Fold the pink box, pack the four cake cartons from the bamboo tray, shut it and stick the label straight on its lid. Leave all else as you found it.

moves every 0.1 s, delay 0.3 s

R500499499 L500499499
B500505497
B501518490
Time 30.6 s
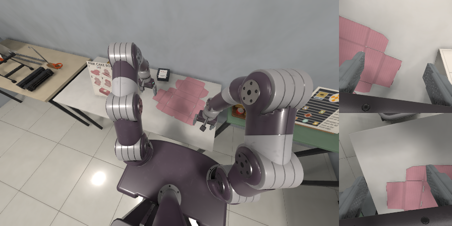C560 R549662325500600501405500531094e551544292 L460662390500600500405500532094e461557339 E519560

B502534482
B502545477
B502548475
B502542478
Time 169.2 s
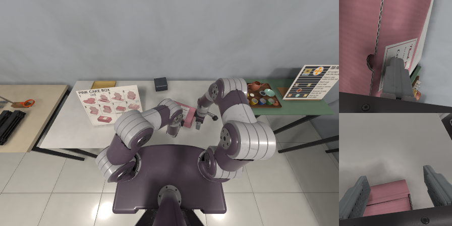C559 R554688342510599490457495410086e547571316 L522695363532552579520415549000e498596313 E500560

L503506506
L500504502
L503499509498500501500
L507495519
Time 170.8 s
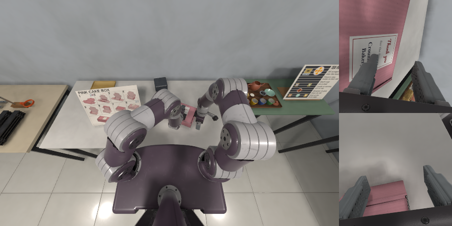C559 R553688342510599490457495410086e547571315 L522680364531557576521418552059e493578308 E500560

hold
hold
hold
hold
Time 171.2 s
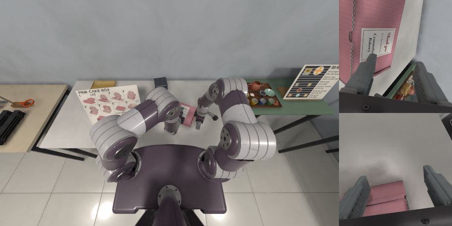C559 R554688342510599490457495410086e547570315 L519673357531556577521417552059e492573304 E500560

L499498497
hold
hold
hold
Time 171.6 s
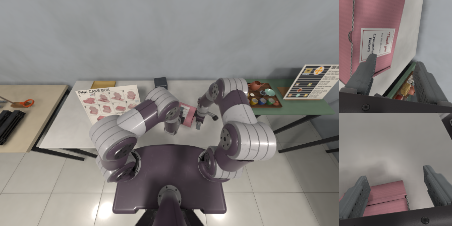C559 R553688342510599490457495410086e547570315 L519673356531556577521417552059e492572303 E500560

hold
hold
hold
hold
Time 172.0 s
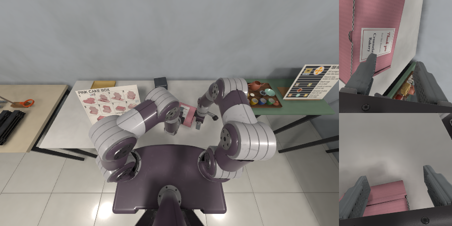C559 R553688342510599490457495410086e547570315 L519672356531556577521417552059e492572303 E500560

hold
hold
hold
hold
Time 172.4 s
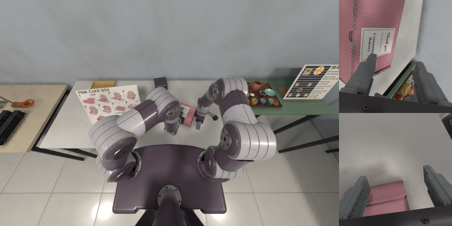C559 R553688342510599490457495410086e547570315 L519672356531556577521417552059e492572303 E500560

done
